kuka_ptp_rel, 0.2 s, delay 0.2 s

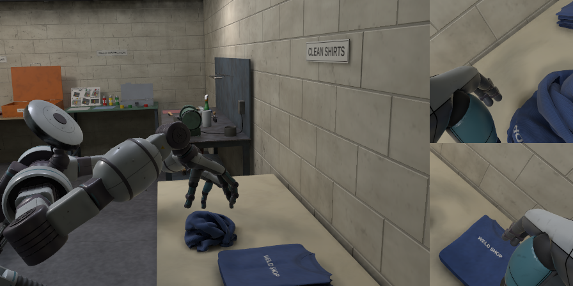R joints 42 97 23 107 93 -79 20, 627 -548 316, 0 0 -100, 100 0 0, 119, tips 21 -14 152, 30 130 154, 6 130 155. L joints 121 26 -76 98 57 -78 53, 824 -70 102, 0 -1 -100, -95 32 0, 104, tips 21 4 153, 29 -120 155, 6 -120 154. Torso joints 268. Base. Camera 233 -1720 774, 33 92 -22, 94 -34 -3

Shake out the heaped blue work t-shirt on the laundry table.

R: PTP_REL {A1 -0.08, A2 -0.10, A3 -0.10, A4 0.10, A5 -0.14, A6 0.07, A7 0.05}
L: PTP_REL {A1 -0.95, A2 0.05, A3 -1.05, A4 0.10, A5 -1.34, A6 0.71, A7 1.07}
SET_torso({t1 1.6})
